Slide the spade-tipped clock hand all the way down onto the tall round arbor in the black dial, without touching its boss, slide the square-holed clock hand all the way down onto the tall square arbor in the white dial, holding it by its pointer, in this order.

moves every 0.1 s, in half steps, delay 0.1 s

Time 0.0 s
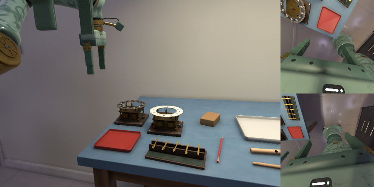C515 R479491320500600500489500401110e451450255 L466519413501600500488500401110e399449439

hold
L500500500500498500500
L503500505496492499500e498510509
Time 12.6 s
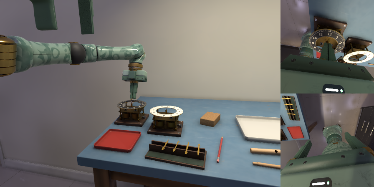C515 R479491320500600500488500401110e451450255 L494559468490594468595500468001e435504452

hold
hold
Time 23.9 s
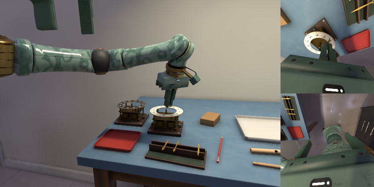C515 R479491320500600500489500401110e451450255 L528554423489596525408500461004e466511428

L491506526507574503500
L495506524504568501500
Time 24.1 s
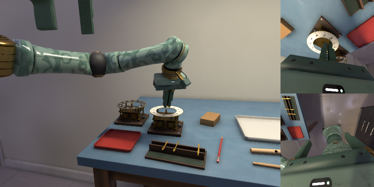C515 R479491320500600500489500401110e451450255 L527555426496595530401500488004e462514432

L496506521504558499500
L495504515504542499500
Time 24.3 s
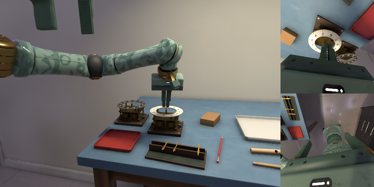C515 R479491320500600500488500401110e451450255 L527556428503595532401500511004e459516434

L496502509502526500500
L499500504500512500500
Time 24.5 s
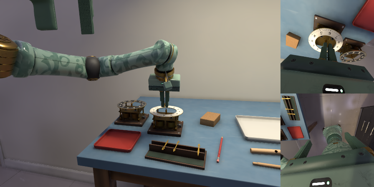C515 R479491320500600500488500401110e451450255 L527556430509594532403500526004e455518437

L498500502500504500500
L500498500
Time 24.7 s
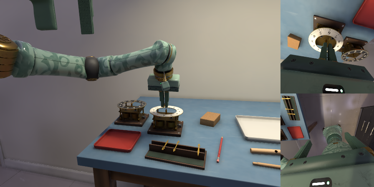C515 R479491320500600500488500401110e451450255 L527556430509594532404500528004e455518438

hold
L500498498500500500504
hold
L498500500
hold
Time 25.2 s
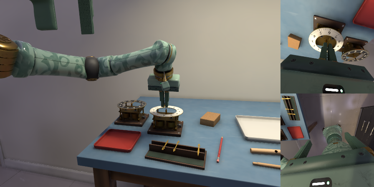C515 R479491320500600500489500401110e451450255 L527556430509594532404500528004e455518438

L498498500
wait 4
L500506500500500500490
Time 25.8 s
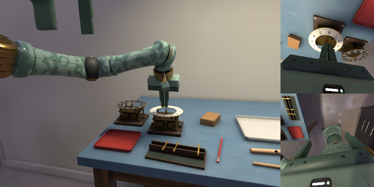C515 R479491320500600500489500401110e451450255 L527556430509594532404500528004e455518438

L502512500
L502514500
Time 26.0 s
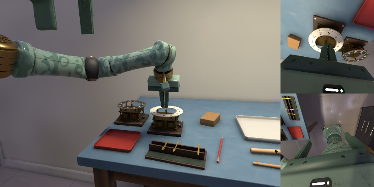C515 R479491320500600500488500401110e451450255 L527558430509594532404500528004e455519437

L502514500e501514494
hold
